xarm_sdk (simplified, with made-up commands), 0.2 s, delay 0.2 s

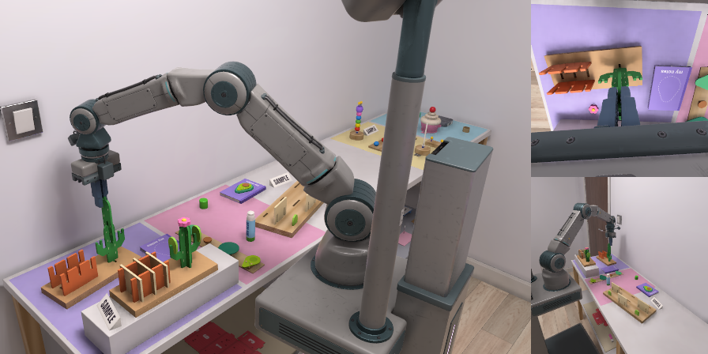R 629 248 190, 0 0 -100, -1 -100 0, 4. Base. Camera -350 940 831, 51 -74 -45, -82 -58 2
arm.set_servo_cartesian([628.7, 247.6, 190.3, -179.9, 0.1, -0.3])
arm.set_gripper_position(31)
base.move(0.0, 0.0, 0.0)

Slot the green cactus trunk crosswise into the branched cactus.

arm.set_servo_cartesian([628.5, 248.0, 147.6, -179.9, 0.1, -0.3])
arm.set_gripper_position(0)
